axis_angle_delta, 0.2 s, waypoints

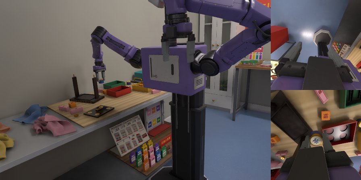R 72 -704 160, 0 0 -100, -100 8 0, 42. L 351 240 409, 0 0 -100, 0 -100 0, 94. Base. Camera 967 650 510, -66 -70 -28, -71 70 -8

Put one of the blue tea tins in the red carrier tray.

right position: -3.5 2.1 -2.0; rotation: 0.04 -0.34 -0.94 0.9; gripper: 3.2
left position: -0.1 0.1 0.0
base: -0.1 0.0 0.0
